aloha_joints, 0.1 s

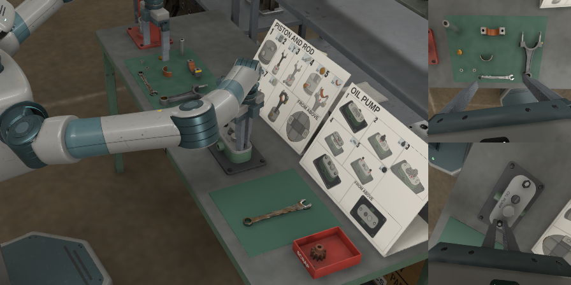R joints 112 44 -115 87 -74 82 113, 666 -337 872, 0 0 -100, 97 26 0, 16. L joints 104 33 -88 86 101 -100 54, 660 196 953, 0 0 -100, 0 -100 0, 128. Torso joints 543. Base. Camera -193 -1442 1958, 44 65 -61, 84 -55 2
[1.816, 0.577, -1.542, 1.504, 1.764, -1.745, 0.949, 1.00, 1.961, 0.777, -2.002, 1.523, -1.294, 1.433, 1.975, 0.13, 0.543, 0.000, 0.000, 0.000]

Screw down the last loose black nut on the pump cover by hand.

[1.816, 0.577, -1.541, 1.504, 1.764, -1.745, 0.949, 1.00, 1.991, 0.765, -2.051, 1.523, -1.268, 1.410, 2.570, 0.00, 0.543, 0.000, 0.000, 0.000]
